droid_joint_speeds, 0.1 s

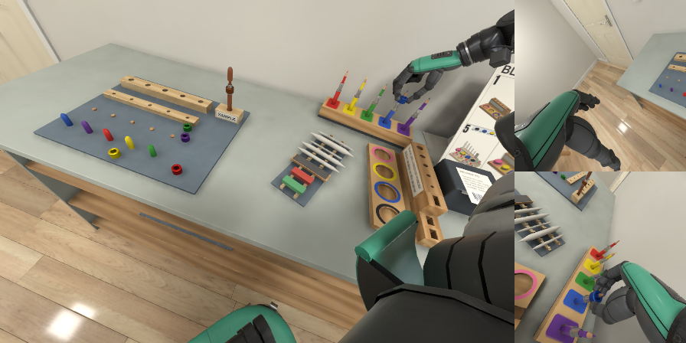R joints 117 85 -88 33 113 -88 -81, 391 -742 941, 3 -9 -100, 88 48 -1, 15, tips 16 31 124, 24 61 125, 7 61 125, -10 43 56, -22 42 51. L joints 147 48 -77 80 83 -115 44, 485 288 1289, 0 0 -100, -95 -30 0, 96, tips 15 12 123, 21 -106 124, 4 -106 125, -13 -107 122, -28 -104 102. Torso joints 167. Base. Head -32 39. Camera 168 -46 1204, 50 -42 -76, -52 -84 12

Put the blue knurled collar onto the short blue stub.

[-0.08, 0.03, -0.02, 0.05, 0.08, 0.07, -0.01, 1.00, 0.000, 0.000, 0.000, 0.000, 0.000, 0.000, 0.000, 0.000, 0.000, 0.000, 0.000, 0.000, 0.000, 0.000, 0.000, 0.00, 0.00, 0.00, 0.00, 0.00, 0.00, 0.00, 0.00, 0.000, 0.000, 0.000, 0.000, 0.000, 0.000, 0.000, 0.000, 0.000, 0.000, 0.000, 0.000, 0.000, 0.000, 0.000, 0.000, 0.000, 0.000, 0.00, 0.00, 0.00]
